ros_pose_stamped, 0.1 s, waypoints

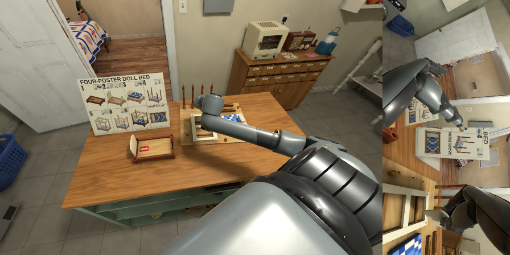R 542 -406 146, 16 -61 -78, 96 27 -1, 0, tips 16 38 123, 24 53 125, 6 53 124, -14 43 56. L 431 153 630, 67 -73 13, -71 -59 38, 96, tips 17 13 122, 29 -106 123, 6 -107 125, -18 -107 121. Base. Head -33 50. Camera 115 -42 659, 54 -35 -76, -54 -84 0
right_pose: {position: {x: 0.5416, y: -0.4062, z: 0.1462}, orientation: {x: 0.569, y: 0.752, z: -0.207, w: 0.261}}
right_gripper: {position: 0.0000}
right_thumb: {thumb_x: 0.0163, thumb_y: 0.0376, thumb_z: 0.1231}
right_index: {index_x: 0.0240, index_y: 0.0529, index_z: 0.1248}
right_middle: {middle_x: 0.0056, middle_y: 0.0534, middle_z: 0.1241}
right_ring: {ring_x: -0.0135, ring_y: 0.0425, ring_z: 0.0562}
left_pose: {position: {x: 0.4310, y: 0.1528, z: 0.6302}, orientation: {x: 0.645, y: -0.139, z: 0.616, w: 0.431}}
left_gripper: {position: 0.0960}
left_thumb: {thumb_x: 0.0168, thumb_y: 0.0126, thumb_z: 0.1220}
left_index: {index_x: 0.0291, index_y: -0.1060, index_z: 0.1235}
left_middle: {middle_x: 0.0056, middle_y: -0.1069, middle_z: 0.1246}
left_ring: {ring_x: -0.0180, ring_y: -0.1070, ring_z: 0.1210}
base: {forward: 0.0000, left: 0.0000, turn_left: 0.000}
head: {pan: -0.572, tilt: 0.868}

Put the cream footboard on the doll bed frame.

right_pose: {position: {x: 0.5378, y: -0.3739, z: 0.1482}, orientation: {x: 0.517, y: 0.788, z: -0.196, w: 0.271}}
right_thumb: {thumb_x: 0.0196, thumb_y: 0.0611, thumb_z: 0.1127}
right_index: {index_x: 0.0230, index_y: 0.0389, index_z: 0.1189}
right_middle: {middle_x: 0.0056, middle_y: 0.0435, middle_z: 0.1187}
right_ring: {ring_x: -0.0133, ring_y: 0.0416, ring_z: 0.0569}
left_pose: {position: {x: 0.4307, y: 0.1527, z: 0.6303}, orientation: {x: 0.645, y: -0.139, z: 0.616, w: 0.431}}
head: {pan: -0.569, tilt: 0.868}
